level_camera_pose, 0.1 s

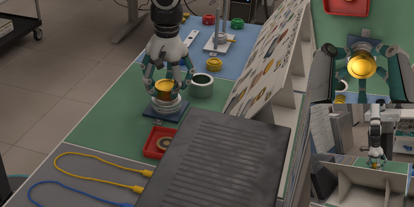R 24 586 932, 0 100 0, -41 0 91, 68, tips 0 -42 146, 40 -13 146, 24 34 147, -24 34 146, -40 -13 147. Base. Camera 664, -1 57 82, 100 1 0
R506646483500600500459500591068t500500500i500500500m500500500r500500500l500500500 B500500500

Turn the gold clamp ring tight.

R506646483500600500458500591063t500503500i497500500m498497500r502497500l503501500
